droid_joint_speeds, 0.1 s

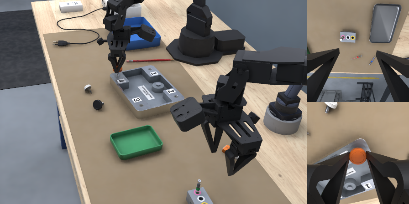R joints 22 10 109 1 62 -140, 401 -327 916, -1 1 -100, -31 -95 0, 29. L joints 39 2 96 -3 82 40, 354 245 1032, 4 3 -100, -1 100 3, 66. Camera 686 709 1552, -30 -76 -58, -94 33 5

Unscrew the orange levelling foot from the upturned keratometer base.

[0.00, 0.00, 0.00, -0.01, 0.00, -1.36, 0.72, 0.00, 0.00, 0.00, 0.00, 0.00, 0.00, 0.00]
